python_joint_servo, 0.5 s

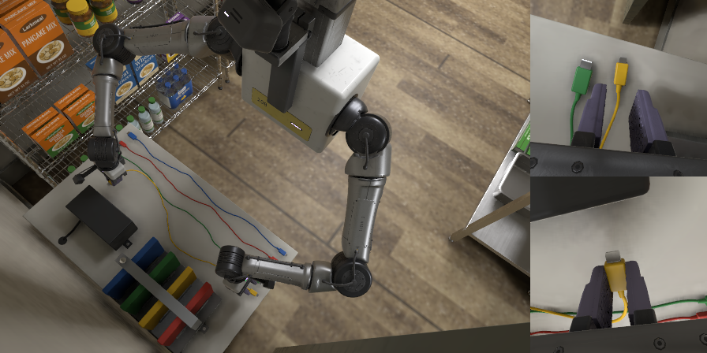R joints 53 61 -79 100 -116 67 -136, 481 -370 59, 12 0 -99, -2 -100 0, 17. L joints 47 33 -71 99 45 -108 155, 463 204 55, -3 36 -93, 100 10 0, 26. Torso joints 453. Base. Camera 629 298 1267, -37 -21 -91, -63 78 7
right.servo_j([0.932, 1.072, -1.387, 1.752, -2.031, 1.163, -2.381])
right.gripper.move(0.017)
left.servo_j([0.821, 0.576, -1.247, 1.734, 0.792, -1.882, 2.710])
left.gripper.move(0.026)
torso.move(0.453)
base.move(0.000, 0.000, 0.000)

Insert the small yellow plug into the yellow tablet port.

right.servo_j([0.947, 1.058, -1.400, 1.727, -2.023, 1.155, -2.412])
right.gripper.move(0.000)
left.servo_j([0.820, 0.576, -1.247, 1.733, 0.792, -1.881, 2.709])
